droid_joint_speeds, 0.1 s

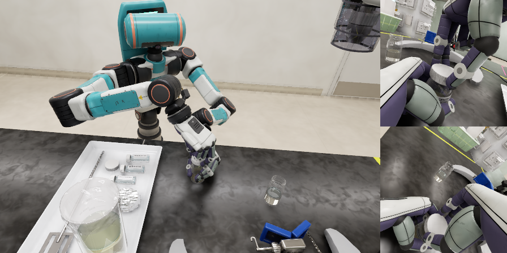R joints 113 51 -80 89 84 -74 20, 656 -230 90, 1 0 -100, 94 33 1, 32, tips 26 17 122, 24 66 123, 4 62 123, -8 28 65, -17 31 57. L joints 73 1 -60 87 13 -51 104, 657 -249 33, 24 -85 -46, -96 -17 -20, 12, tips 19 -33 119, 23 -63 122, 7 -57 122, -8 -29 63, -17 -31 56. Torso joints 223. Camera 996 -593 557, -59 55 -58, 66 75 4

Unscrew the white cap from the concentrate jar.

[-0.20, -0.07, 0.29, -0.41, 0.73, -0.10, -1.58, 0.83, -0.025, -0.002, -0.005, 0.000, 0.000, 0.000, 0.000, 0.016, 0.010, 0.000, 0.000, 0.000, 0.000, 0.000, 0.000, 0.00, 0.00, 0.00, 0.01, 0.00, -0.01, 0.00, 0.99, 0.000, 0.000, 0.000, 0.000, 0.000, 0.000, 0.000, 0.000, 0.000, 0.000, 0.000, 0.000, 0.000, 0.000, 0.000, 0.000]
